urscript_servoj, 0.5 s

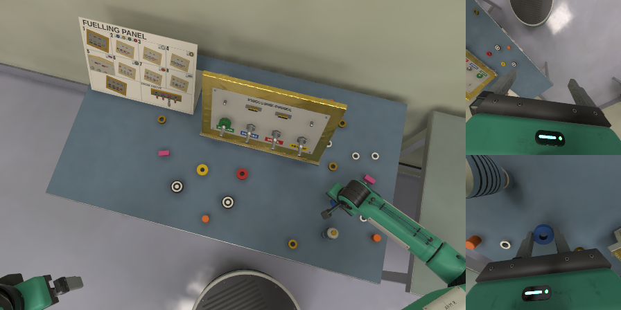R joints -22 66 -3 112 56 -75 92, 370 -507 47, 2 -4 -100, 93 36 0, 41. L joints 152 46 -117 107 134 -99 55, 441 236 634, 0 0 -100, 0 100 0, 110. Torso joints 808. Base. Camera 371 -102 1324, 24 -11 -97, -42 -91 0
servoj([-0.3812, 1.1566, -0.0602, 1.9530, 0.9772, -1.3101, 1.6005]) # right
rq_move(160) # right
servoj([2.6468, 0.8036, -2.0337, 1.8664, 2.3428, -1.7325, 0.9533]) # left
rq_move(0) # left
set_torso([0.808])
set_base([0.000, 0.000, 0.0000])

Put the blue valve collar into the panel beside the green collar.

servoj([-0.0879, 1.0395, -0.3011, 2.1479, 0.5386, -1.4872, 1.7150]) # right
rq_move(182) # right
